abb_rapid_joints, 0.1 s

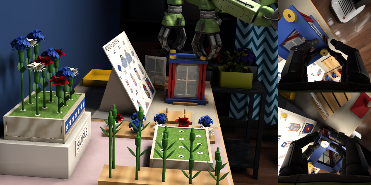R joints -14 39 19 50 126 134 -68, 644 -71 207, 4 -6 -100, -85 -52 0, 30, tips 18 -23 147, 18 23 147, -18 23 147, -18 -23 147. L joints -17 -4 63 53 121 151 97, 500 51 202, -4 -5 -100, -77 64 0, 29, tips 18 23 147, 18 -23 147, -18 -24 147, -18 23 147. Torso joints 848. Base. Camera 620 1903 537, 8 -96 -26, -100 -9 3
T_ROB_R: MoveAbsJ [-14.3,38.7,18.9,49.9,126.1,134.4,-68.4], vmax, fine, tool0;
T_ROB_R: g_MoveTo 29.8;
T_ROB_R: Set_thumb [18.4,-22.8,146.7];
T_ROB_R: Set_index [18.4,23.0,146.8];
T_ROB_R: Set_middle [-18.4,23.1,146.8];
T_ROB_R: Set_ring [-18.4,-23.0,146.8];
T_ROB_L: MoveAbsJ [-17.5,-3.7,63.1,53.2,121.4,150.6,97.1], vmax, fine, tool0;
T_ROB_L: g_MoveTo 29.3;
T_ROB_L: Set_thumb [18.4,22.7,146.5];
T_ROB_L: Set_index [18.4,-22.6,146.7];
T_ROB_L: Set_middle [-18.4,-24.4,147.2];
T_ROB_L: Set_ring [-18.4,22.7,146.5];
Set_torso [847.5];
Set_base [0.0,0.0,0.0];

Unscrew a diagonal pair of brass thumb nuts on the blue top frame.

T_ROB_R: MoveAbsJ [-14.4,39.8,16.3,51.5,122.9,138.5,-42.4], vmax, fine, tool0;
T_ROB_R: g_MoveTo 29.9;
T_ROB_R: Set_thumb [18.4,-22.1,146.5];
T_ROB_R: Set_index [18.4,22.6,146.8];
T_ROB_R: Set_middle [-18.4,23.4,146.9];
T_ROB_R: Set_ring [-18.4,-23.2,147.1];
T_ROB_L: MoveAbsJ [-17.5,-6.2,70.1,45.9,122.2,148.1,69.2], vmax, fine, tool0;
T_ROB_L: g_MoveTo 29.1;
T_ROB_L: Set_index [18.4,-22.7,146.7];
T_ROB_L: Set_middle [-18.4,-23.2,147.0];
T_ROB_L: Set_ring [-18.4,22.6,146.4];
Set_base [-0.1,-0.1,0.0];
